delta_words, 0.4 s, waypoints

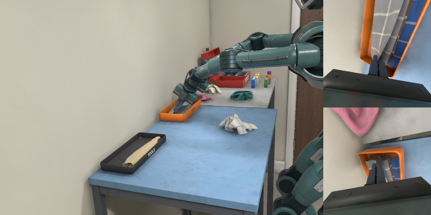R 124 440 1688, -49 84 21, 78 54 -32, 2. L 42 440 1484, -51 83 22, 76 56 -33, 2. Base. Camera 499, -2 28 96, 100 7 0

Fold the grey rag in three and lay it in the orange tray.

R right 8 down 4 near 4 tipaway 0 close 2 L right 7 down 3 near 3 tipleft 1 close 2 B500500500
